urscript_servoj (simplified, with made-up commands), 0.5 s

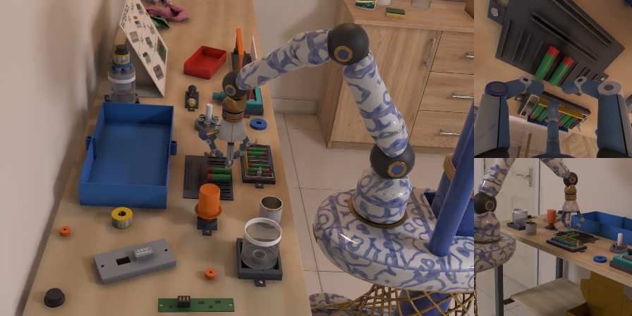R joints 1 25 -23 109 9 47 61, 468 -161 58, 1 -6 -100, 1 -100 6, 31, tips 0 -24 133, 20 12 132, -20 12 132. Torso joints 445. Base. Camera 574 1213 994, -8 -83 -56, -100 3 9
servoj([0.0098, 0.4374, -0.4082, 1.8981, 0.1537, 0.8152, 1.0708])
rq_move(199)
set_thumb([0.000, -0.024, 0.133])
set_index([0.020, 0.012, 0.132])
set_middle([-0.020, 0.012, 0.132])
set_torso([0.445])
set_base([0.000, 0.000, 0.0000])

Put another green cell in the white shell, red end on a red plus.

servoj([0.0485, 0.5187, -0.3452, 1.8577, 0.2539, 0.7993, 1.0323])
rq_move(200)
set_thumb([0.000, -0.023, 0.132])
set_index([0.020, 0.011, 0.132])
